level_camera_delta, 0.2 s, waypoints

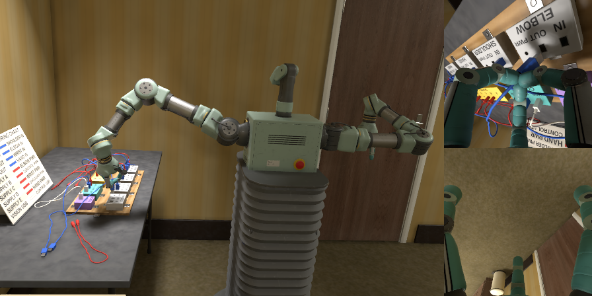R 718 445 1657, 0 100 0, -9 0 100, 142, tips 0 -82 147, 71 41 147, -71 41 147. L -437 608 1456, 5 88 48, 9 47 -88, 1, tips 0 9 130, 8 -2 133, -8 -1 133. Base. Camera 719, 2 27 96, 100 -7 0

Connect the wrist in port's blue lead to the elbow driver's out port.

R501500500 L501506499504501498499t500497498i488504492m512504492 B500500500
